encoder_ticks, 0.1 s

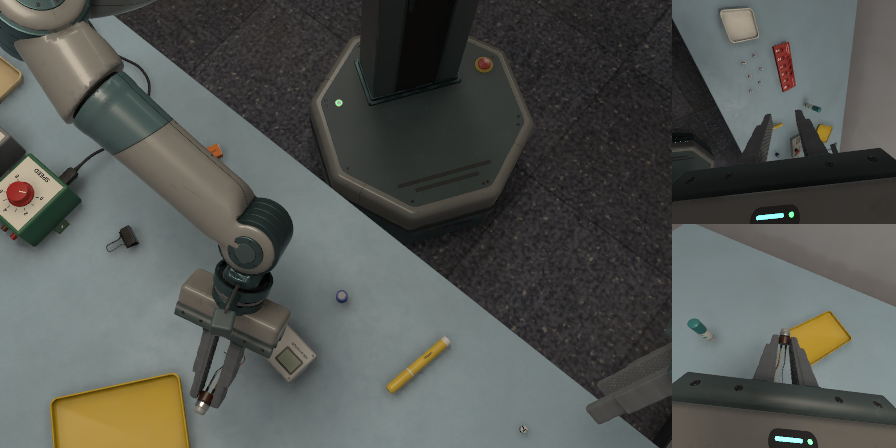R joints -49 115 34 111 -127 67 94, 640 -585 169, 49 -46 -74, -65 -76 4, 19. L joints 77 -2 -37 54 -114 89 70, 793 -116 246, 14 -61 -78, 43 -68 60, 40. Torso joints 661. Camera 772 -440 1122, -31 8 -95, 28 96 -1
1490,3353,2434,3308,608,2807,3117,19,2923,2023,1627,2660,752,3057,2848,40,661

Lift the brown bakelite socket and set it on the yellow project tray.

1501,3320,2425,3237,660,2819,3126,0,2923,2023,1627,2660,752,3057,2848,40,661
